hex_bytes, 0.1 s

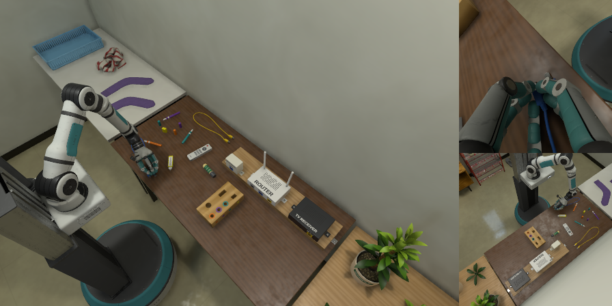R -489 1263 837, 43 68 -60, -40 74 54, 22, tips 0 -14 147, 13 -4 147, 12 16 145, -15 16 146, -14 -4 147. Base. Camera 2049, -4 80 60, 100 5 0

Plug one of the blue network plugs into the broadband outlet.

8057FE806800800800DCE8008148007F280780680080080080080080080E801806800800800
